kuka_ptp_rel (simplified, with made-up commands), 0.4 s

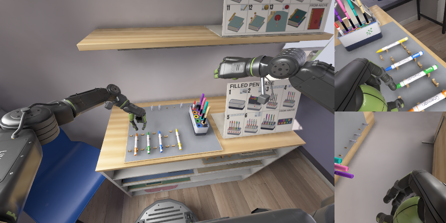R joints 80 76 -65 111 85 -43 -57, 551 -312 315, 79 -20 -59, 25 97 1, 8, tips 20 27 125, 21 61 126, 5 39 109, -9 34 64, -20 35 59. L joints 83 22 -104 53 141 -75 -70, 501 84 69, -35 -2 -94, 6 100 -5, 5, tips 21 -30 125, 21 -63 125, 5 -37 69, -9 -34 64, -20 -36 59. Torso joints 396. Base. Camera 103 -12 586, 69 -9 -72, -13 -99 0

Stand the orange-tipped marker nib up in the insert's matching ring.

R: PTP_REL {A1 0.07, A2 0.03, A3 0.06, A4 -0.01, A5 0.12, A6 -0.09, A7 -0.06}
R: GRIP(8.1)
L: PTP_REL {A1 -1.31, A2 0.08, A3 0.38, A4 -4.45, A5 0.24, A6 -5.18, A7 3.03}
L: GRIP(4.7)
